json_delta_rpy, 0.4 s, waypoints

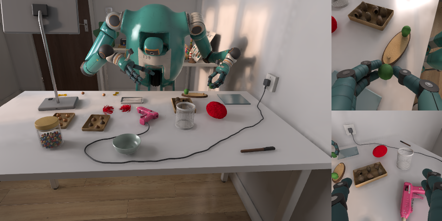R 417 -30 170, 31 85 -42, 94 -34 0, 126, tips 0 -75 146, 12 74 147, -12 74 147. L 206 349 71, 34 -57 -74, -88 -47 -5, 20, tips 0 18 145, 12 -17 146, -12 -20 147. Base. Camera 1375 54 452, -90 2 -43, 0 100 3

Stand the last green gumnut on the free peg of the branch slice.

{"right": {"position": {"x": 0.2, "y": 0.1, "z": 0.0}, "index": {"index_x": 0.0, "index_y": -0.1, "index_z": 0.0}, "middle": {"middle_x": 0.0, "middle_y": -0.1, "middle_z": 0.0}}, "left": {"position": {"x": -3.9, "y": -2.1, "z": -5.9}, "rotation": {"roll": -0.3, "pitch": -0.1, "yaw": -0.6}, "grip": 0.03, "thumb": {"thumb_x": 0.0, "thumb_y": -5.3, "thumb_z": -1.9}, "index": {"index_x": 0.0, "index_y": 3.3, "index_z": -1.1}, "middle": {"middle_x": 0.0, "middle_y": 5.1, "middle_z": -1.2}}, "base": {"forward": 0.0, "left": -0.1, "turn_left": 0.0}}
